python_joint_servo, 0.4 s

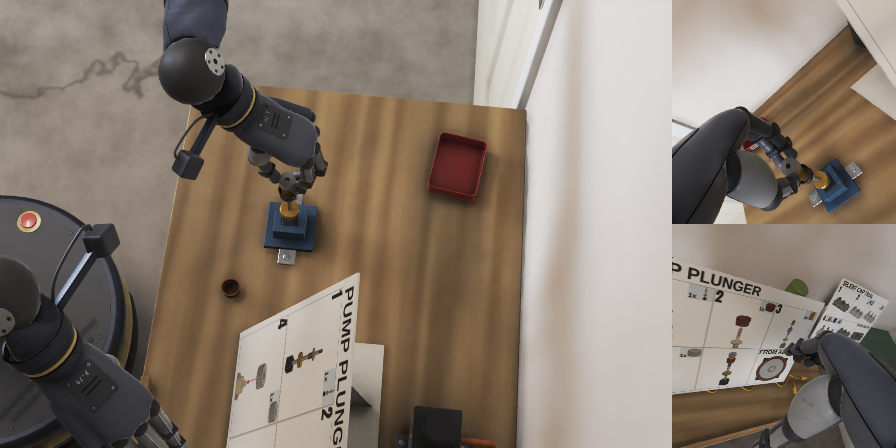R joints 98 15 -74 81 -119 92 -118, 622 -8 311, 0 0 -100, 100 0 0, 96, tips 15 -12 123, 21 106 124, 4 106 125, -13 107 122, -28 104 102. L joints 90 70 -90 120 54 -83 80, 514 341 164, -1 1 -100, -88 -47 0, 13, tips 15 -32 124, 24 -60 126, 6 -59 125, -10 -43 56, -22 -42 51. Torso joints 719. Base. Camera 927 -73 1360, -25 31 -92, 77 64 1
right.servo_j([1.703, 0.253, -1.298, 1.415, -2.081, 1.612, -2.059])
right.gripper.move(0.096)
right.move_thumb(0.015, -0.012, 0.123)
right.move_index(0.021, 0.106, 0.124)
right.move_middle(0.004, 0.106, 0.125)
right.move_ring(-0.013, 0.107, 0.122)
right.move_little(-0.028, 0.104, 0.102)
left.servo_j([1.565, 1.224, -1.565, 2.097, 0.935, -1.454, 1.400])
left.gripper.move(0.013)
left.move_thumb(0.015, -0.032, 0.124)
left.move_index(0.024, -0.060, 0.126)
left.move_middle(0.006, -0.059, 0.125)
left.move_ring(-0.010, -0.043, 0.056)
left.move_little(-0.022, -0.042, 0.051)
torso.move(0.719)
base.move(0.000, 0.000, 0.000)

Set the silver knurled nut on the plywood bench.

right.servo_j([1.703, 0.251, -1.298, 1.415, -2.081, 1.613, -2.058])
left.servo_j([1.555, 1.304, -1.552, 2.109, 0.943, -1.417, 1.342])
left.gripper.move(0.000)
left.move_thumb(0.017, -0.044, 0.120)
left.move_index(0.023, -0.053, 0.123)
left.move_middle(0.006, -0.054, 0.123)
left.move_ring(-0.010, -0.043, 0.055)
left.move_little(-0.021, -0.041, 0.052)
